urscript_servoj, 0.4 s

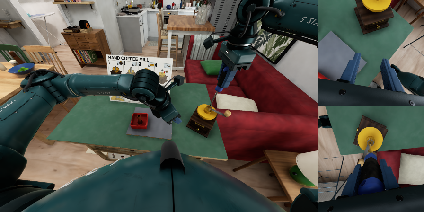R joints 110 42 -94 97 -78 101 139, 467 -206 1160, 1 -9 -100, 99 10 0, 33. L joints 79 28 -82 125 -113 73 36, 363 -35 1055, 23 -45 -86, -89 -46 0, 40. Torso joints 469. Base. Head 5 48. Camera 107 7 1395, 67 6 -74, 9 -100 0
servoj([1.9170, 0.7297, -1.6488, 1.6874, -1.3567, 1.7614, 2.4219]) # right
rq_move(178) # right
servoj([1.3848, 0.4819, -1.4256, 2.1876, -1.9730, 1.2750, 0.6225]) # left
rq_move(163) # left
set_torso([0.469])
set_base([0.000, 0.000, 0.0000])
set_head([0.0862, 0.8388])

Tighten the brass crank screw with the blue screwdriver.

servoj([1.9253, 0.7225, -1.6468, 1.6734, -1.3450, 1.7797, 2.4332]) # right
rq_move(255) # right
servoj([1.3855, 0.4818, -1.4252, 2.1890, -1.9729, 1.2758, 0.6239]) # left
set_base([0.000, 0.000, -0.0001])
